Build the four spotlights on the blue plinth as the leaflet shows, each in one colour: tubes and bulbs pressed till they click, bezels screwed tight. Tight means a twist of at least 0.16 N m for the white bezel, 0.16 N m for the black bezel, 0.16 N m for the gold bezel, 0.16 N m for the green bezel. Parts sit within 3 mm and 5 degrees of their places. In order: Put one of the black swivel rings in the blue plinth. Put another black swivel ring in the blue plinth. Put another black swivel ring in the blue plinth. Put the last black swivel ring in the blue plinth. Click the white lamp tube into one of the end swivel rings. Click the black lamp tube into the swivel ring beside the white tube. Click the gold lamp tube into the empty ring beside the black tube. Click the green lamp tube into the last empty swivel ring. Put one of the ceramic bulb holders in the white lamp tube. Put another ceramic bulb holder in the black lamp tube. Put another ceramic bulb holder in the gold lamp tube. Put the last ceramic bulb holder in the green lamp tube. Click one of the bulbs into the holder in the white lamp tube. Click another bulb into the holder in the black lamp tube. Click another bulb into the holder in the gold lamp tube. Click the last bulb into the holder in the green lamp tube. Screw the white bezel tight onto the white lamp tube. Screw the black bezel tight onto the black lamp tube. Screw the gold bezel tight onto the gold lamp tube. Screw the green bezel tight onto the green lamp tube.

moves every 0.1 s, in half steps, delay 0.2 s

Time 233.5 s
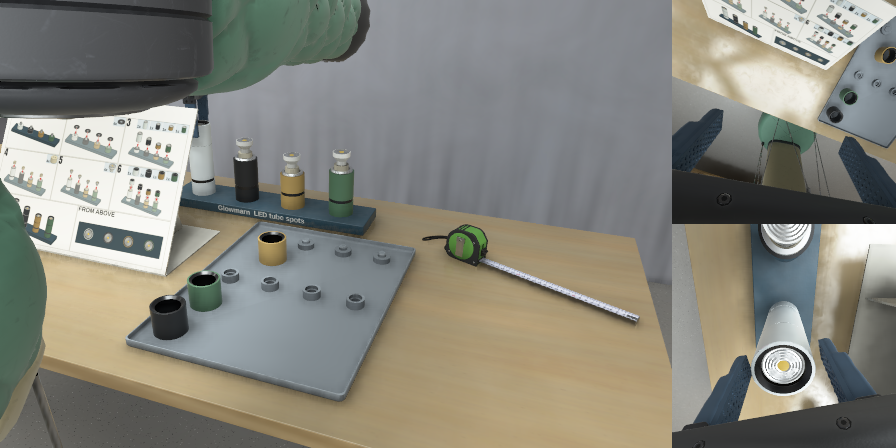C526 R426587549500600500491500400064e496517441 L388513463500600500599500483110e267473435

R507400460500482500500e521458498
R510410431500466500500e549464488
R513428403500454500500e566472482
R514446385500444500500e576486474
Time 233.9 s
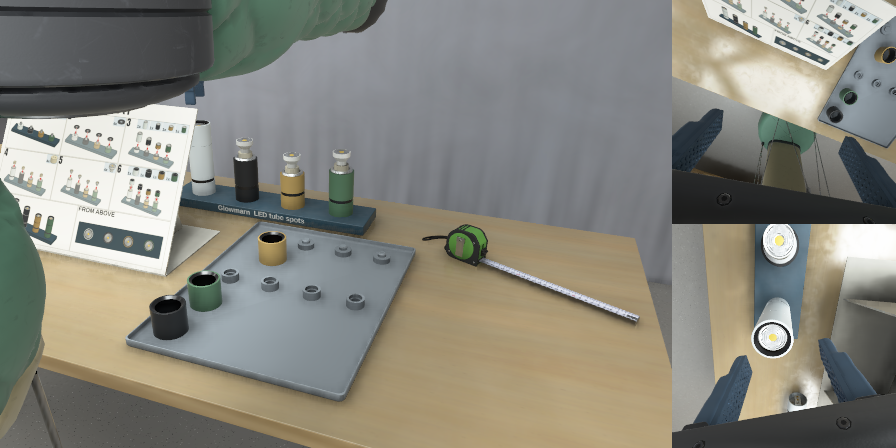C526 R427569543500600501500501400064e502509440 L388513463500600500598500483110e267473435

R515466376498440501500e576500470
R514476370498436501500e572498469
R514494370497436499500e566506467
R513496368497436499500e562508467
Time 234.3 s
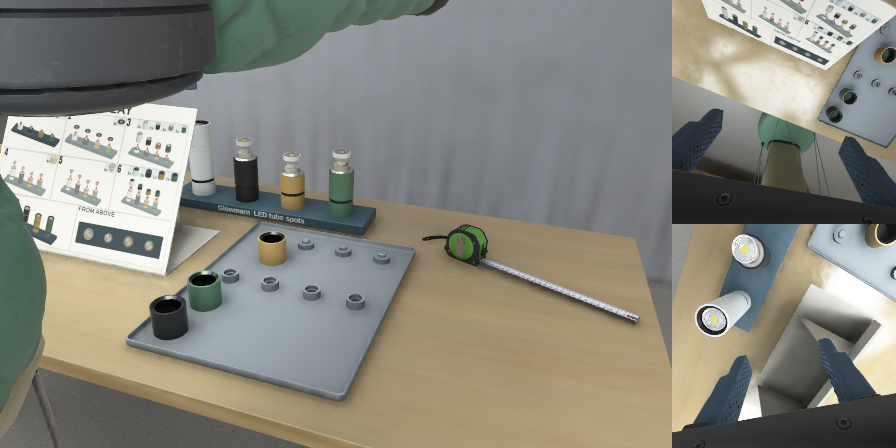C526 R429559518500600502541502409064e523503433 L388513463500600500599500483110e267473435

R513502368497436499500e558512467
R515506367498436501500e553516466
R514504370496438502500e552516465
R515504367497436499500e549512466
